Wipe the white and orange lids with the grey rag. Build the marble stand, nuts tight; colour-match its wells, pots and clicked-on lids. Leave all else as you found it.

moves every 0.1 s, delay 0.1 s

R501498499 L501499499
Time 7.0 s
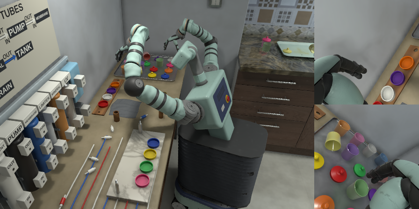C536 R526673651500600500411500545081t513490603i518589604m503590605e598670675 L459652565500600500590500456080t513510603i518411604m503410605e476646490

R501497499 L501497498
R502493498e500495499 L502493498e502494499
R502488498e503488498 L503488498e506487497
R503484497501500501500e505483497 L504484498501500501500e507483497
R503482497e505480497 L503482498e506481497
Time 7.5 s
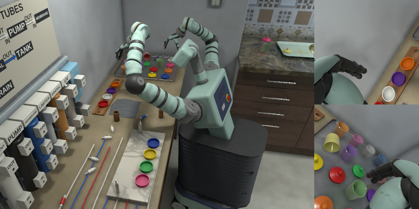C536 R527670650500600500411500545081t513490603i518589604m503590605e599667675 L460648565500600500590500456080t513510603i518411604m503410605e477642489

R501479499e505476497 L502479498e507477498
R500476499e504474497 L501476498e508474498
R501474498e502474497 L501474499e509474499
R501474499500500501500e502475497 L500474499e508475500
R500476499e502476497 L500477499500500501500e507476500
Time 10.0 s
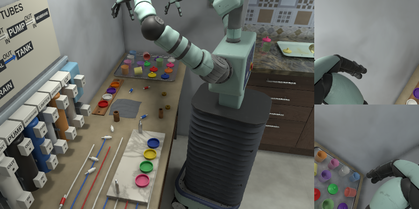C536 R527612650499600500410499545081t513490603i518589604m503590605e610603666 L460591565499600500590501456080t513510603i518411604m503410605e497580488

R500479499e499480498 L500479499e503482504
R500480499e499480498 L500480499500500499500e503482503
R500480499500500499500e499479498 L500480499e503481502
R500480499e499479498 L500481499e502481502
R500479499e500479498 L500480499e502481502
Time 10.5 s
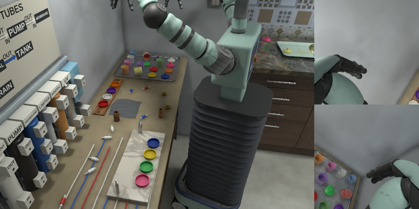C536 R527601651500600500410500545081t513490603i518589604m503590605e610591664 L460580565500600500590500456080t513510603i518411604m503410605e499569489

R500479499e501479498 L500479499e502481502
R501481499e501480499 L501482498e501483501
R501485499e502482499 L501486498e499485500
R500489498e501486499 L500489499e499489501
R500493498e500492500 L500493499e499494502
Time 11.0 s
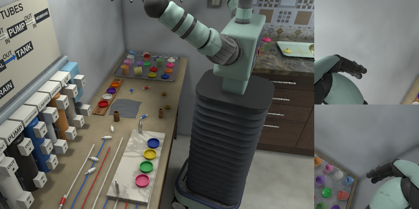C536 R526592651500600500410500545081t513490603i518589604m503590605e611580663 L460571565500600500590500456080t513510603i518411604m503410605e500558489

R500497499 L500497499
hold
hold
hold
hold
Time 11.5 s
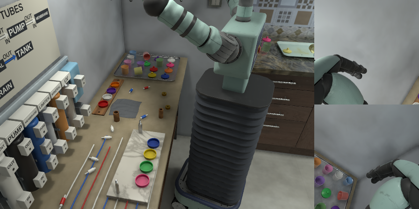C536 R526592651500600500410500545081t513490603i518589604m503590605e611578663 L459571565500600500590500456080t513510603i518411604m503410605e499557489

hold
hold
Li501500500m501500500
Li502500500
Lm502500500
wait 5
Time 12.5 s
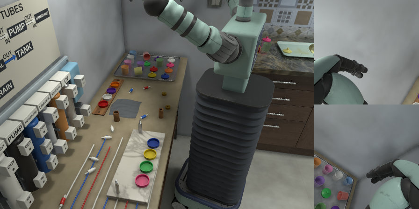C536 R526592651500600500410500545081t513490603i518589604m503590605e611578663 L459570565500600500590500456080t513510603i520411604m506410605e500557489

Ri499500500m500494500
Ri497500500m500472495
Ri496500500m501453477
Ri496500500m502456463
Rm502475466
hold
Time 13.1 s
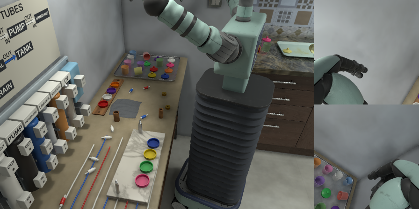C536 R526592651500600500410500545065t513490603i514589604m504545585e611578663 L459570565500600500590500456080t513510603i520411604m506410605e500557489

Rm500498493
Rm500499495
R501499499t500502501i500497501 L501500498t500498501i500505501m500503500
R501506502t500505501i500495501 L501508497t500496501i500508501m500505500
R501516505i500495501 L500518495t500495501m500505500
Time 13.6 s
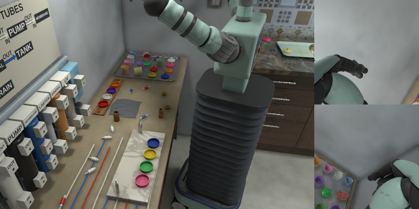C536 R526592651500600500410500545059t513490603i513586605m505537563e611578663 L459571565500600500590500456080t513510604i520414605m506412605e499557489

R502528510t500505501i500496500 L500531492t500495501m500505500
R502538514i500499499 L500542490m500505500
R502543516t500503500i500501498 L499547489t500497500
R502544517t500503500i500503498 L499549489t500497500m500502500
R502545516t500508502i500496501m500500499 L500550489t500499500i500502500m500502500
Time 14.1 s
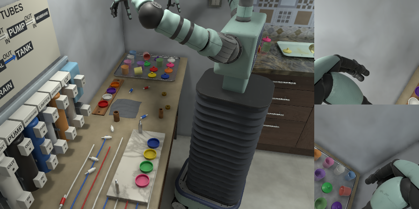C536 R527609658500600500410500545049t513496605i513578607m505536563e618585665 L459590561499600500590501456072t513504605i520419605m505419605e495565480

R502545517t500498499i500502499m501500500 L500549489t500489502i500507501m500507500
R502545517t500506501i500492501m500500499 L499549489t499500500i500501500m500501500
R502545517t501520500i501478499m500500498 L499550489t500501499i500498500m500498500
R502545517t502537496i503464493m500500497 L500550489
R503545517t503541491i504462487 L499549489
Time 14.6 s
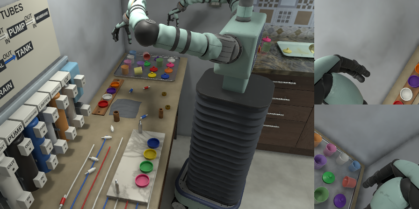C536 R527638669500600500410500544027t513510606i514563608m505537561e622593666 L458621556500600500590500456067t513500605i520421606m505421605e491578471

R502545516t499493499i498511499m500500502 L499549489
R502545516t498475501i498530504m500500502 L500549490
R502545517t498468502i497535504 L500549490
R502545517t499478500i500522500m500500501 L499550489
R502545517t500488499 L499550489
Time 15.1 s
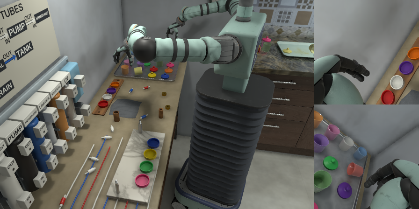C536 R528665679500600500410500544036t513506605i512573606m505537562e622604667 L457650550500600500590500456070t513502604i520420606m505419605e489592467

R502545517 L499549489
R502545516 L499549489
R502544516 L500550490e501526500
R501543515 L500550490
R501540512 L500549490
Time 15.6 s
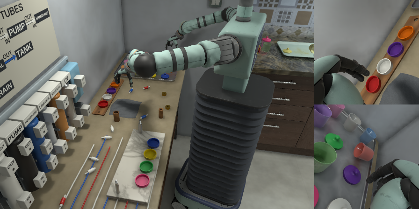C536 R529691689500600500410501544048t513498604i513581605m505536562e618619666 L456679545500600500590500455070t513502604i520420606m505419605e490607465

R501531508 L499548490
R501520503e491511497 L500544492
R500508500 L501534494
R500500500 L500522496
R501498499 L501510498
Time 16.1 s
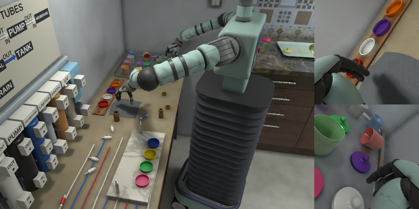C536 R529704692500600500410500544048t513498604i513581605m505536562e614627663 L456702541500600500590500455070t513502604i520420606m505419605e492623466

hold
hold
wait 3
R501497499
R501496498 L501497498
hold
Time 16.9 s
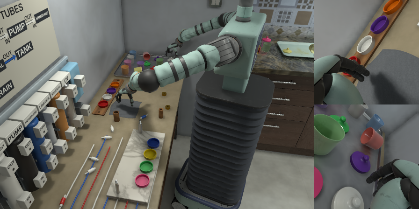C536 R529703692500600500410500545048t513498604i513581605m505536562e614627663 L456704541500600500590500456070t513502604i520420606m505419605e492625466

hold
hold
R500504500 L500506500
R499511501 L499513501e500506508
R500513501 L499515501
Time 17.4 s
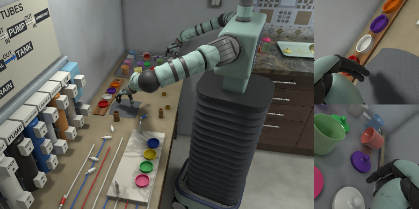C536 R529704692500600500410500545048t513498604i513581605m505536562e613627663 L456705541500600500590500456070t513502604i520420606m505419605e492625466

R500513500 L500514500
R501510499 L501511499
R501505499 L501507499
R501501499
hold
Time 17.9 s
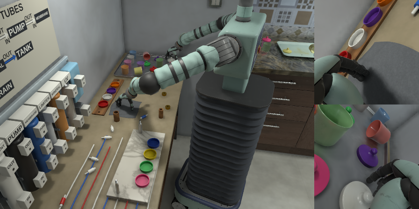C536 R529711692500600500410500544048t513498604i513581605m505536562e611631662 L456712542500600500590500456070t513502604i520420606m505419605e493629469

hold
L500500499
Rt500504500i500497500 Lt500497500i500502500m500503500
R500498499t500510500i500492500 L501499499t500495500i500504500m500506500
R500497499t500513500i500488500 Lt500495500
Rt500511500i500489500 Lt500495500i500504500m500506501
Rt500504500i500497500 Lt500495500i500504500m500505501
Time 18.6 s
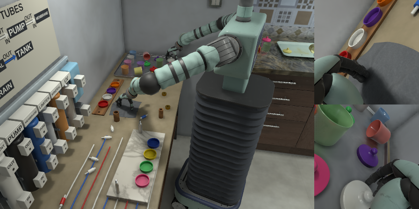C536 R529711692500600500410500545040t513503604i513575605m505536562e611631662 L456712542500600500590500456064t513499604i520422606m505422605e493629469

Rt501508500i501492500m500500498 Lt500495500i500504500m500505500
Rt501513500i501487500m500500497 Lt500495500i500504500m500505500
Lt500495500i500504500m500505500
Rt500515499i501486499m500500497 Li500504500m500505500
Rm500500497 Lt500496500i500504500m500505500
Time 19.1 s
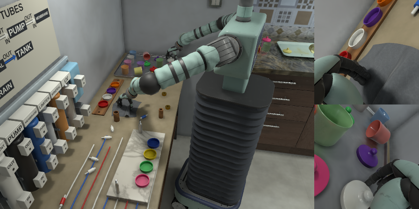C536 R529711692500600500410500545034t513507605i513572606m505537560e611631662 L456712542500600500590500456050t513492604i520428605m505429605e493629469

Lt500496500i500505500m500505500
Rm500500497 Lt500496500m500505500
Lt500496500i500505500m500505500
Lt500496500i500505500m500505500
Rm500500498 Lt500496500i500505500m500505500
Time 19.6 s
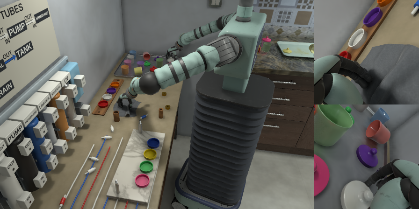C536 R529711692500600500410500545032t513509605i513571606m505537556e611631662 L456712542500600500590500456039t513487604i519434605m505436605e493629469

Lt500496500i500505500m500505500
Lt500496500i500505500m500505500
Rm500501499 Lt500496500i500505500m500505500
Lt500496500i500505500m500505500
Lt500495500i500505500m500505500
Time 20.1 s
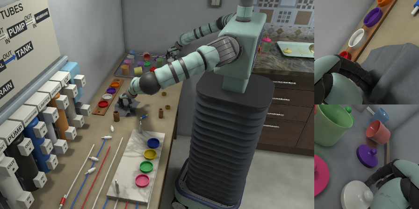C536 R529711692500600500410500545032t513509605i513570606m505537554e611631662 L456712542500600500590500456027t513482605i520441605m505444605e493629469

Lt500495500i500506500m500505500
Lt500495500i500506500m500505500
Lt500495500i500506500m500505500
Lt500495500i500506500m500505500
Lt500495500i500506500m500505500
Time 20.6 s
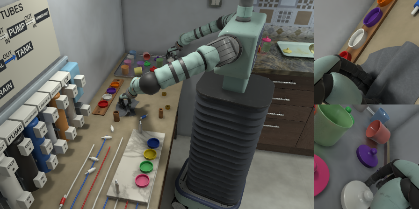C536 R529711692500600500410500545033t513509605i513570606m505538553e611631662 L456712542500600500590500456013t513476605i520449606m505451605e493629469

Lt500495500i500506500m500505500
Lt500494500i500506500m500505500
Lt500494500i500506499m500505500
Lt500494500i500506499m500506500
Lt500493499i500505498
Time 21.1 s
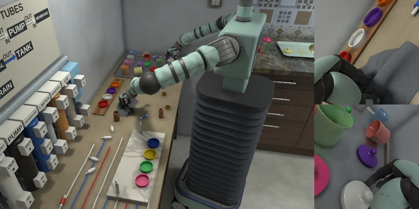C536 R529711692500600500410500545033t513509605i513570606m505538553e611631662 L456712542500600500590500456000t513469605i520457606m505458606e493629469

Lt500494498i500502499m500503498
Lt501487496i499504499m499506497
Lt501482494i498506498m498508496
Lt501480493i497507497m498509495
R500495499 L501497498i497507497
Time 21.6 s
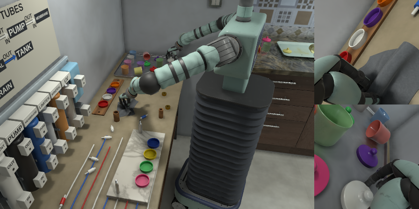C536 R529711692500600500410500545033t513509605i513570606m505538553e611631662 L456712542500600500590500456000t513469606i521460605m504460606e493629469

R500486498 L500489498
R500476496 L500479499
R499469491 L501471499
R497466484500499500500 L501465499501501500500
R492471472 L502463497501503499500
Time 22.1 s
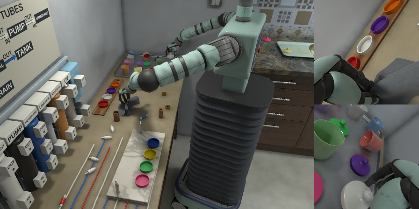C536 R528702691500600500411500545033t513509605i513570606m505538553e614626664 L456704542500600500590500456000t512468605i520460605m502461605e492624467

R488479461 L503463494501506498500e498471486
R485489454499499500500 L505466490503511498500e500469483
R484496450 L506470487504514497500e504471478
R484499448500499500500 L507476486504515496500
R484499448 L506484488504514497500
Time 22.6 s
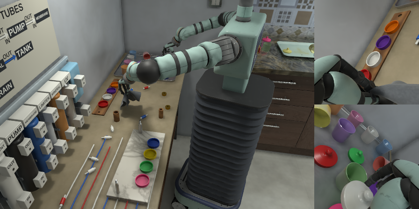C536 R520693667500600500410500543033t513509605i513570606m505538553e613626664 L458684537504600505580500440000t512468605i520460605m502461605e492610457

R484499449500499500500 L504495492503510498500
R484499449499498500500 L503503495502505499500
R483500449 L501504498501502499500
R484501449500499500500
R484500450e471516484
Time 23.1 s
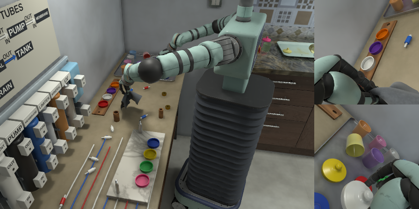C536 R511694638500600500409500541033t513509605i513570606m505538553e602636658 L459683534507599508571500430000t512468605i520461605m502461605e494605452

R484499449500499501500e470514482 L502498499
R485499449
R485499449500499500500
R484500449500498500500
R484500450
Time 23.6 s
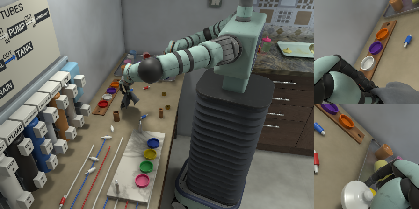C536 R501694610500600500408500539033t513509605i513570606m505538553e586645647 L460683534507599508571500430000t512468605i520461605m502461605e494605452

R484500450e469509468
R484499450499499500500
R485500450
R485501450500499501500
R485504450500499501500e475501459
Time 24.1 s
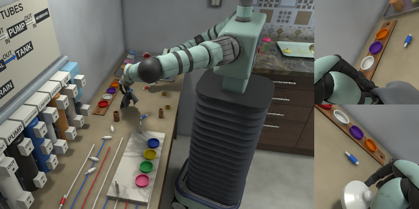C536 R493695585500600500408500538033t513509605i513570606m505538553e569650628 L459683534508599508571500430000t512468605i520461605m502461605e494605452

R485509452e477498459
R487516456500499500500
R489521463
R494523478499499501500
R498522491
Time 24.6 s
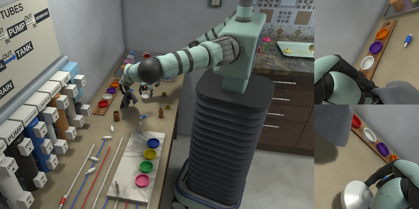C536 R484704558500600501407500537033t513509605i513570606m505538553e558651605 L459683534508599508571500430000t512468605i520461605m502461605e494605452

R501518498
R502512501498500501500
R502505502494500503500
R502501503488500505500
R502499504481500508500e512505528
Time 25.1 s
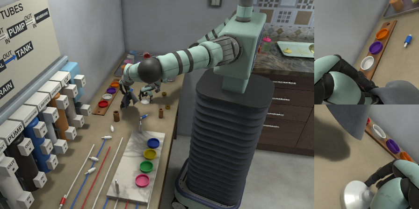C536 R484712557497600494407500536033t513509605i513570606m505538553e559653602 L459683534508599508571500430000t512468605i520461605m502461605e494605452

R503500505474500510500
R503502506470499512500
R503502506468500513500t502513499m500500499
R504502505469500512500
R503502504473499511500
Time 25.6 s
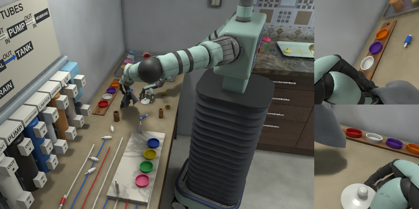C536 R484712558478581446407500536033t513509605i513570605m505538553e571659617 L460683534508599508571500430000t512468605i520461605m502461605e494605452

R502502503480500508500
R502501502487500505500
hold
hold
hold
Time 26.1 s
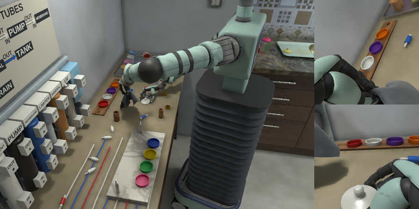C536 R484712558472562427407500536033t514509605i513570605m505538552e578664618 L459683534508599508571500430000t512468605i520461605m502461605e494605452

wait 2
R502500501t500513498 L502498502
R502500502
L502499501
R501499501
hold
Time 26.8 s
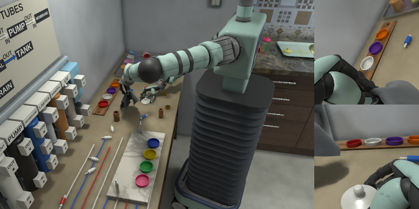C536 R484713558472562427407500536033t514509604i513570606m505538552e579664618 L460683534508599508571500430000t512468605i520461605m502461605e494605453

hold
hold
L508499506501499499500
L516500512502499498500t503474489i496510495m502511494
L525502518503499497500t504468483i495513493m501514491
L532504523505498496500t504467483
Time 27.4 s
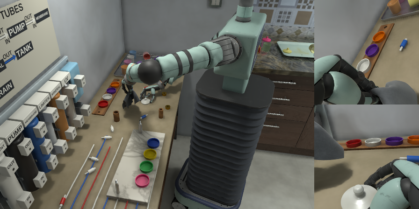C536 R484713558472562427407500536033t514509604i513570605m505538552e579664618 L464684538510599510572500431000t512468605i520461604m503460606e494607453

Rt499513499 L533507524505498496500t504467483m499515490
L531511523505498496500
L526517519504498496500i494514493
L520521514503499497500
L511523508
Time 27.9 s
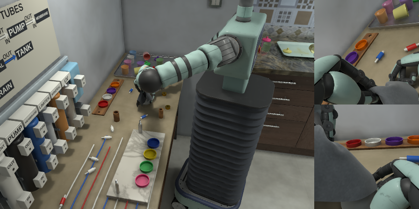C536 R484713558472562427407500536033t514509604i513570605m505538552e579664618 L480691550517597519575500434000t513467605i521460605m505459606e494619457

Rt500516498i501485498 L505525503
L503525501e503517507
L501524500e503515506
L501521500e504514505
L501516500
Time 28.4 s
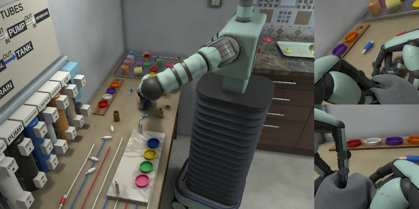C536 R484713558472562427407500536032t514509604i513570605m505538552e579664619 L482704551517597520575500434000t513467605i521460605m505459606e496630461

L501508500
hold
hold
hold
L499499502
L492500508
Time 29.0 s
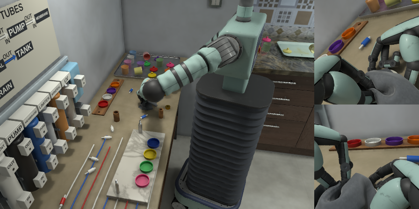C536 R484713558472562427407500536032t514509604i513570605m505538552e578664618 L482709551517597520575500434000t513467605i521460605m505459606e497633461

L487501511500499500500
L498501503
L514500493
L524501491
L524501494
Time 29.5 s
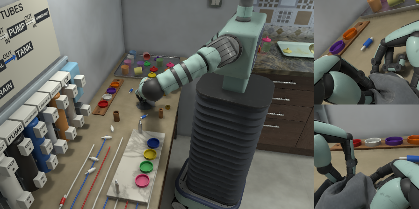C536 R484713558472562427407500536032t514509604i513570605m505538552e579664618 L479709553517597520575500434000t513467605i521460605m505459606e497633462

L507501499
L487501504
L478501509
L480501512
L496501503
